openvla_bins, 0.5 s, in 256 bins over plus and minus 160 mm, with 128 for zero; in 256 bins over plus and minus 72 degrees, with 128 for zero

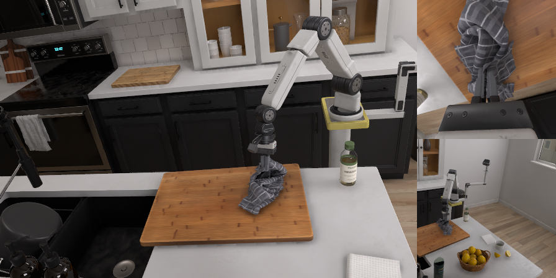R 200 97 1218, 5 96 28, -90 -8 44, 2. Camera 819, -16 -86 -49

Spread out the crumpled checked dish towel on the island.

119 102 123 124 140 141 0
